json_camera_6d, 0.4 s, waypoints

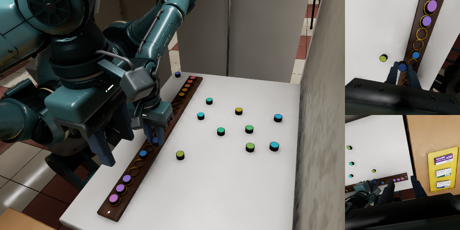R -85 45 360, 12 76 63, -40 62 -67, 44. L -47 66 661, 12 76 63, -91 -17 38, 22. Base. Camera 532, -12 -76 -63
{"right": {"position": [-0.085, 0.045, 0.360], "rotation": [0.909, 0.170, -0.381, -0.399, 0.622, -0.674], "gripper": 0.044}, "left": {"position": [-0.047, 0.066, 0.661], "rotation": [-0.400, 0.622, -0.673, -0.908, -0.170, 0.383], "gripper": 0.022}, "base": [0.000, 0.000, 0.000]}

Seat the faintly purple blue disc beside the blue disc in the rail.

{"right": {"position": [-0.085, 0.045, 0.361], "rotation": [0.909, 0.169, -0.381, -0.399, 0.622, -0.674], "gripper": 0.044}, "left": {"position": [-0.097, 0.103, 0.643], "rotation": [-0.401, 0.616, -0.678, -0.909, -0.173, 0.380], "gripper": 0.016}, "base": [0.000, 0.000, 0.000]}
